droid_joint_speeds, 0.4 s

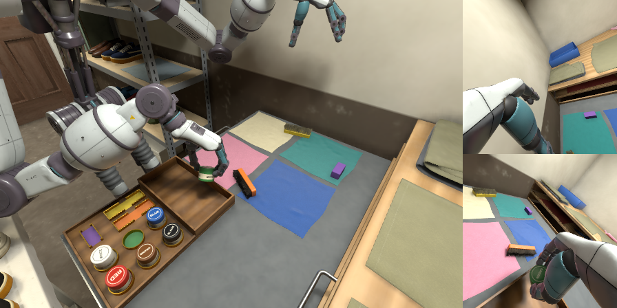R joints 21 22 -39 130 2 -87 27, 479 -14 129, 1 -5 -100, 95 32 0, 42, tips 22 25 153, 30 87 154, 6 87 155. L joints 35 44 5 125 32 -96 29, 634 427 420, 17 4 -98, -96 -22 -18, 119, tips 21 14 152, 30 -130 154, 6 -130 154. Torso joints 528. Base. Camera 804 -412 606, -39 66 -64, 87 50 -2

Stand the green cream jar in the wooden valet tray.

[-0.40, 0.11, 0.43, 0.20, 0.08, 0.13, 0.40, 0.77, -0.002, 0.002, -0.001, 0.000, 0.000, 0.000, 0.002, -0.002, -0.002, 0.00, 0.00, 0.00, 0.00, 0.00, 0.00, 0.00, 0.00, 0.000, 0.000, 0.000, 0.000, 0.000, 0.000, 0.000, 0.000, 0.000, 0.000, 0.000, 0.000, 0.000]
